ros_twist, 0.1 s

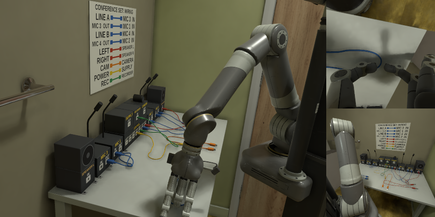R 118 530 19, 5 16 -99, -68 73 9, 16, tips 0 -21 157, 30 118 163, 0 18 160, -30 124 157. Camera -430 1059 574, 74 -60 -30, -61 -79 7

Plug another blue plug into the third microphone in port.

twist: {linear: {x: 0.013, y: -0.010, z: 0.102}, angular: {x: 0.00, y: 0.00, z: 0.00}}
gripper: {position: 0.016}
thumb: {thumb_x: 0.000, thumb_y: 0.000, thumb_z: 0.000}
index: {index_x: 0.000, index_y: 0.000, index_z: 0.000}
middle: {middle_x: 0.000, middle_y: 0.000, middle_z: 0.000}
ring: {ring_x: 0.000, ring_y: 0.000, ring_z: 0.000}
